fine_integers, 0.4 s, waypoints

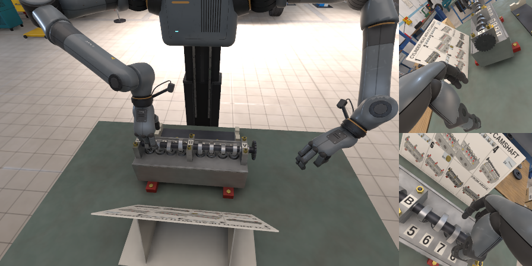R 426 -126 204, -34 1 -94, 94 -1 -34, 39, tips 17 9 124, 27 85 125, 6 44 74, -13 40 67. L 469 410 181, -1 0 -100, -41 91 0, 72, tips 17 -2 124, 28 -91 125, 6 -91 125, -13 -40 66. Base. Camera 912 86 704, -72 -8 -69, -9 100 -2
42604,-12627,20394,-20437,-20135,3476,3914,1694,855,12365,2700,8475,12528,560,4364,7440,-1312,4034,6661,46930,41021,18077,6491,-30659,-3,7246,1662,-229,12367,2764,-9137,12474,560,-9113,12457,-1311,-4020,6626,0,0,0

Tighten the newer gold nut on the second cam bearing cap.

44186,-23436,22528,-21557,-20243,2285,4794,1695,229,12362,2724,9071,12516,560,4365,7451,-1313,4034,6672,46869,40890,18168,6491,-30671,-24,7193,1687,-304,12366,2762,-9109,12461,560,-9044,12456,-1321,-4020,6595,0,0,-1
